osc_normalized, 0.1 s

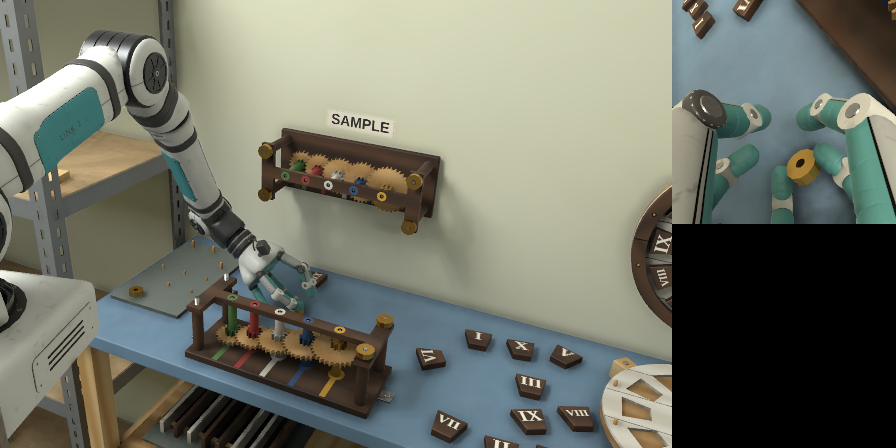R 576 -294 38, -24 -80 -55, 15 52 -84, 46, tips 0 -29 145, 27 -9 145, 20 25 146, -20 24 146, -27 -9 145. Base. Camera -422 -462 688, 90 10 -43, 14 -99 6

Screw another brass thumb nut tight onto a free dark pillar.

[0.002, -0.003, 0.004, 0.000, 0.000, 0.000, 0.45, 0.000, 0.000, 0.000, 0.010, -0.004, 0.004, 0.006, 0.007, 0.003, -0.005, 0.008, 0.003, -0.006, -0.004, 0.004, 0.000, 0.000, 0.000]
